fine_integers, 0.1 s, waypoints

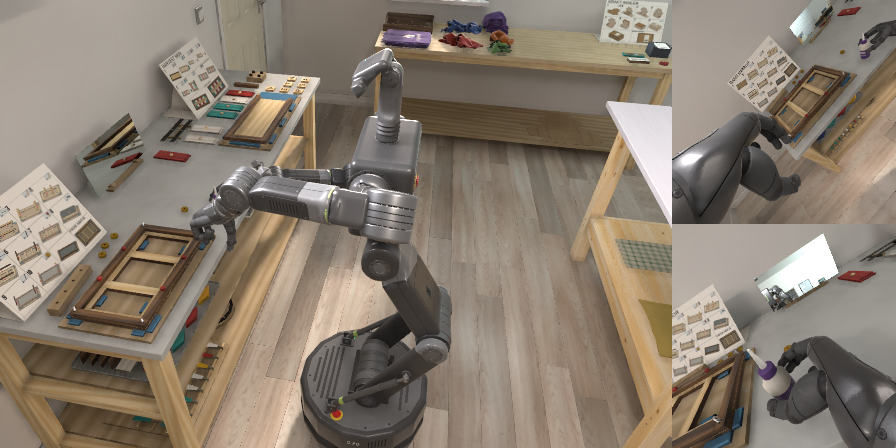R 584 -127 67, 46 79 -40, 86 -51 0, 47, tips 15 16 125, 24 77 126, 6 78 125, -9 41 66, -21 39 60. L 332 396 361, 0 -1 -100, -95 30 0, 46, tips 15 -16 124, 24 -77 125, 6 -77 125, -10 -40 66, -22 -39 60. Base. Camera -103 1221 1119, 15 -77 -62, -98 -20 1
58370,-12664,6747,-19572,-11245,-12773,4690,1481,1577,12462,2384,7743,12569,644,7793,12520,-946,4060,6603,-2140,3905,5957,33204,39589,36147,18572,-25281,57,4588,1480,-1607,12417,2373,-7692,12518,573,-7698,12485,-1025,-3986,6571,-2158,-3891,5977,0,0,0

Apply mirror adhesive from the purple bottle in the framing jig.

58367,-12662,6751,-19596,-11321,-12619,3353,1484,2071,12461,2385,6844,12571,642,7020,12519,-949,3968,6629,-2118,3919,5941,33246,39523,36158,18493,-25294,44,4522,1490,-1638,12418,2369,-7623,12515,598,-7757,12497,-1036,-4006,6575,-2128,-3913,5905,-38,-23,2
